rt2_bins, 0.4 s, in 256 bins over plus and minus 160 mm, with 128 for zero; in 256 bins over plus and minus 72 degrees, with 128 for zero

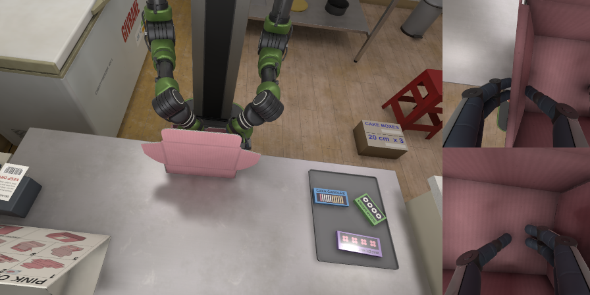R 516 -45 799, 21 -2 -98, 23 -97 7, 21, tips 0 -16 143, 12 22 147, -12 21 145. L 498 121 818, 14 1 -99, 5 -100 0, 18, tips 0 21 145, 12 -13 145, -12 -14 146. Base. Camera 984 46 1624, -52 2 -85, -9 99 8

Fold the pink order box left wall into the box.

0 128 128 128 128 128 128 198 128 128 128 128 128 128 128 128 128 128 128 128 128 128 128 251 128 125 126 128 131 127 128 130 126 128 128 128
